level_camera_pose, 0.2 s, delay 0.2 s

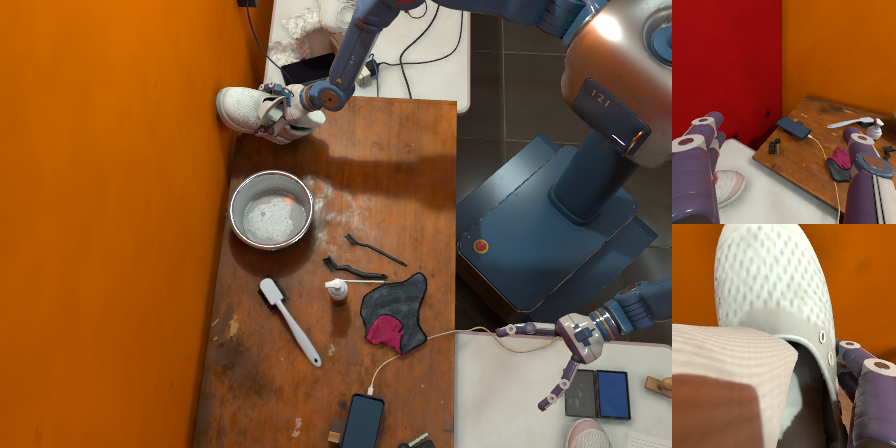R -227 1449 852, -81 57 11, 7 -10 99, 83, tips 0 -53 145, 12 49 147, -12 46 146. L 313 1265 197, -86 29 -42, -42 5 90, 126, tips 0 75 145, 12 -74 147, -12 -74 147. Camera 1576, -3 93 36, 100 3 0
R443862463419557511507490599083t500500500i500500500m500500500 L578816299414529458458505590126t500500500i500500500m500500500

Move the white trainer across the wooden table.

R450856462420558511509493599069t500524499i500478498m500477497
